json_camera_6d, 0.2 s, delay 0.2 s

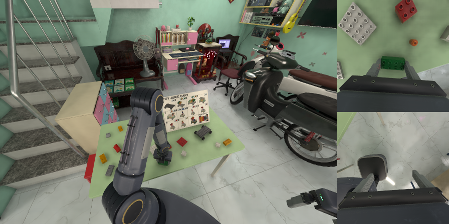R 473 330 364, 0 74 67, 91 27 -30, 110. L -34 339 763, 0 74 68, 98 13 -13, 63. Base. Camera 1505, 0 -74 -68
{"right": {"position": [0.473, 0.330, 0.364], "rotation": [0.405, -0.617, 0.675, 0.915, 0.273, -0.298], "gripper": 0.110}, "left": {"position": [-0.034, 0.339, 0.763], "rotation": [0.183, -0.666, 0.723, 0.983, 0.126, -0.132], "gripper": 0.063}, "base": [0.000, 0.000, 0.000]}

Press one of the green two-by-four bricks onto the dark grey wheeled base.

{"right": {"position": [0.476, 0.333, 0.360], "rotation": [0.412, -0.619, 0.668, 0.911, 0.281, -0.302], "gripper": 0.110}, "left": {"position": [-0.033, 0.332, 0.757], "rotation": [0.183, -0.666, 0.723, 0.983, 0.126, -0.133], "gripper": 0.051}, "base": [0.000, 0.000, 0.000]}
